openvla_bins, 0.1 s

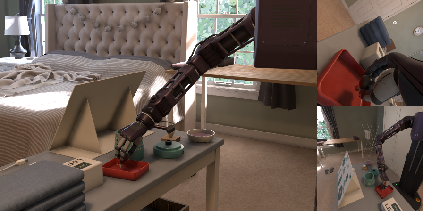R -108 161 1365, -39 90 21, -54 -4 -84, 25, tips 12 20 104, 20 57 106, 5 58 105, -8 35 48, -18 34 43. Base. Camera 516, -1 -98 -22

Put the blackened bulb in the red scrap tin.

131 131 127 128 128 128 33 128 128 128 128 128 128 128 128 128 128 128 128 128 128 128 128 128 128
